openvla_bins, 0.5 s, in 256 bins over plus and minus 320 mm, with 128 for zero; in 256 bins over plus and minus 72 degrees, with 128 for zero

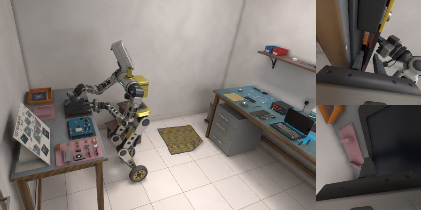R -838 -11 1942, -71 71 6, 58 53 62, 0. L -683 -2 2003, -99 -5 -11, 10 -88 -47, 29. Base. Camera 1050, 10 -88 -47

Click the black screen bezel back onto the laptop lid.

130 97 133 126 126 131 152 151 124 118 133 131 117 138 128 128 128
